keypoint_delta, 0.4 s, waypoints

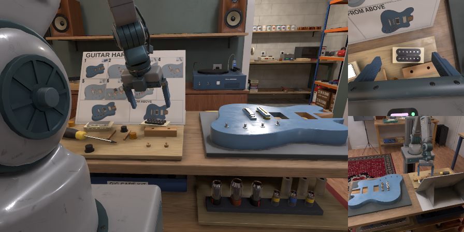R -78 169 643, 15 91 38, 98 -8 -20, 104. Camera 1134, -1 31 95, 100 2 0

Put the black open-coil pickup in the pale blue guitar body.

R515519497500487522495505498
